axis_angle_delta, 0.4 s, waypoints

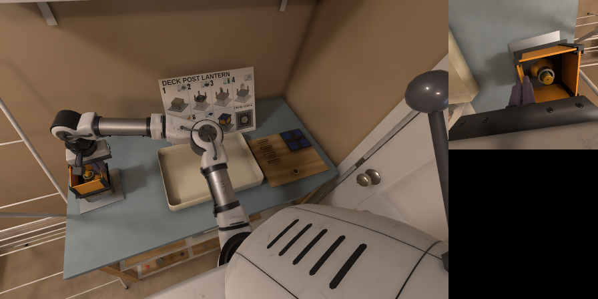R 692 332 126, 0 -1 -100, -8 100 -1, 2. Base. Camera 206 117 789, 54 -27 -80, -34 -93 9

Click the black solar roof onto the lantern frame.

position: 0.0 0.0 0.0; gripper: 1.8
base: 0.0 0.0 0.0
